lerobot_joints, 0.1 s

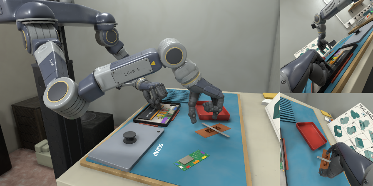R joints 28 60 -52 69 57 -72 -17, 630 -136 890, 1 1 -100, 77 64 1, 37, tips 15 12 124, 15 83 125, 7 43 74, -10 40 66, -21 39 60. L joints 59 37 -117 114 -29 -38 62, 447 -26 864, 55 -32 -77, -63 45 -64, 0, tips 20 -44 80, 17 -48 125, 6 -44 75, -10 -40 66, -22 -39 60. Torso joints 527. Base. Camera 683 -716 1140, -40 87 -28, 91 40 -5
{"right_j1.pos": 28.1, "right_j2.pos": 60.4, "right_j3.pos": -52.5, "right_j4.pos": 68.6, "right_j5.pos": 57.3, "right_j6.pos": -72.0, "right_j7.pos": -16.8, "right_grip.pos": 38, "right_thumb_x.pos": 15.0, "right_thumb_y.pos": 11.5, "right_thumb_z.pos": 124.5, "right_index_x.pos": 14.9, "right_index_y.pos": 82.9, "right_index_z.pos": 125.3, "right_middle_x.pos": 6.6, "right_middle_y.pos": 43.3, "right_middle_z.pos": 74.4, "right_ring_x.pos": -9.9, "right_ring_y.pos": 40.3, "right_ring_z.pos": 66.0, "right_little_x.pos": -21.4, "right_little_y.pos": 39.4, "right_little_z.pos": 59.5, "left_j1.pos": 59.0, "left_j2.pos": 37.5, "left_j3.pos": -117.5, "left_j4.pos": 114.2, "left_j5.pos": -29.4, "left_j6.pos": -38.1, "left_j7.pos": 62.5, "left_grip.pos": 0, "left_thumb_x.pos": 20.5, "left_thumb_y.pos": -44.1, "left_thumb_z.pos": 80.2, "left_index_x.pos": 17.2, "left_index_y.pos": -47.8, "left_index_z.pos": 124.5, "left_middle_x.pos": 5.8, "left_middle_y.pos": -43.9, "left_middle_z.pos": 74.5, "left_ring_x.pos": -9.7, "left_ring_y.pos": -40.4, "left_ring_z.pos": 65.9, "left_little_x.pos": -21.8, "left_little_y.pos": -39.3, "left_little_z.pos": 59.9, "t1.pos": 527.3, "forward.pos": 0.0, "left.pos": 0.0, "turn_left.pos": 0.0}

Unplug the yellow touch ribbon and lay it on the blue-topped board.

{"right_j1.pos": 31.1, "right_j2.pos": 54.6, "right_j3.pos": -55.9, "right_j4.pos": 84.6, "right_j5.pos": 44.8, "right_j6.pos": -76.7, "right_j7.pos": 4.6, "right_grip.pos": 23, "right_thumb_x.pos": 14.9, "right_thumb_y.pos": 21.5, "right_thumb_z.pos": 124.5, "right_index_x.pos": 14.9, "right_index_y.pos": 70.9, "right_index_z.pos": 125.3, "right_middle_x.pos": 6.6, "right_middle_y.pos": 43.3, "right_middle_z.pos": 73.7, "right_ring_x.pos": -9.9, "right_ring_y.pos": 40.1, "right_ring_z.pos": 65.3, "right_little_x.pos": -21.0, "right_little_y.pos": 39.3, "right_little_z.pos": 58.9, "left_j1.pos": 58.8, "left_j2.pos": 37.0, "left_j3.pos": -117.8, "left_j4.pos": 112.1, "left_j5.pos": -29.5, "left_j6.pos": -37.6, "left_j7.pos": 62.7, "left_grip.pos": 0, "left_thumb_x.pos": 20.4, "left_thumb_y.pos": -44.2, "left_thumb_z.pos": 80.2, "left_index_x.pos": 21.3, "left_index_y.pos": -29.3, "left_index_z.pos": 115.3, "left_middle_x.pos": 5.8, "left_middle_y.pos": -44.0, "left_middle_z.pos": 74.5, "left_ring_x.pos": -9.7, "left_ring_y.pos": -40.6, "left_ring_z.pos": 66.6, "left_little_x.pos": -21.8, "left_little_y.pos": -39.3, "left_little_z.pos": 59.9, "t1.pos": 526.2, "forward.pos": 0.0, "left.pos": 0.0, "turn_left.pos": 0.0}
